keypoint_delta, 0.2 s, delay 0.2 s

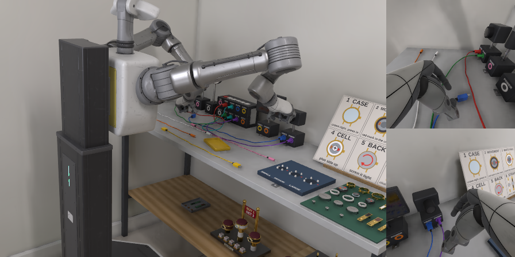R 400 509 1692, 6 81 58, 99 0 -10, 22, tips 15 24 122, 17 77 124, 7 47 80, -11 44 71. L 21 616 2093, 37 81 45, 81 -6 -58, 11, tips 16 -31 122, 18 -70 123, 7 -47 80, -11 -43 71. Base. Camera 655, 2 32 95, 100 -6 0

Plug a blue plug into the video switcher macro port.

R500500500504500499495500500t500500500m500500500r500500500 L498504518506497495517500488t500494498i501506498m500500497r500500498 B500500500
